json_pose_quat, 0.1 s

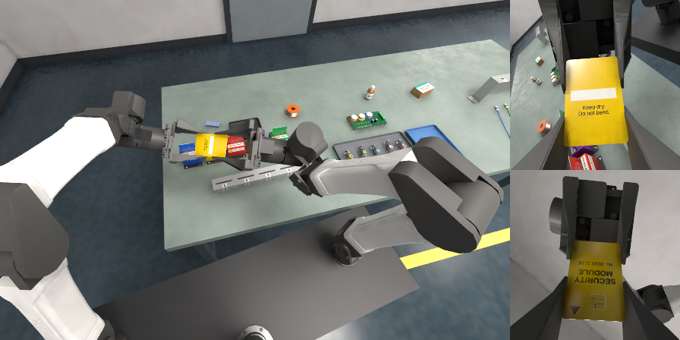R 360 -58 1079, 34 92 21, -77 40 -50, 53. L 384 -27 1068, -22 -90 -38, -76 40 -51, 53. Camera 19 -24 1493, 50 -19 -84, -35 -94 0
{"right": {"position": [0.360, -0.058, 1.079], "rotation": [0.734, -0.482, 0.404, 0.258], "gripper": 0.053}, "left": {"position": [0.384, -0.027, 1.068], "rotation": [0.321, 0.305, -0.773, 0.455], "gripper": 0.053}}

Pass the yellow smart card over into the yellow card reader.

{"right": {"position": [0.360, -0.057, 1.077], "rotation": [0.731, -0.483, 0.408, 0.258], "gripper": 0.070}, "left": {"position": [0.384, -0.027, 1.069], "gripper": 0.050}}
